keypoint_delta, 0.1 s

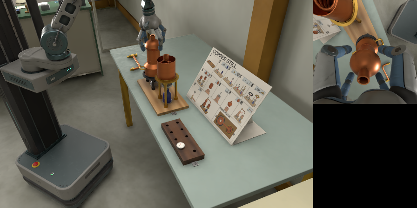R -41 551 1254, 7 100 3, -59 2 81, 103, tips 0 -61 157, 61 0 157, 0 61 157, -61 0 158. Base. Camera 1534, -3 60 80, 100 4 0

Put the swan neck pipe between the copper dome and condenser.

R499484500496500507505500494t500507500i493500500m500493500r507500500 B500500500
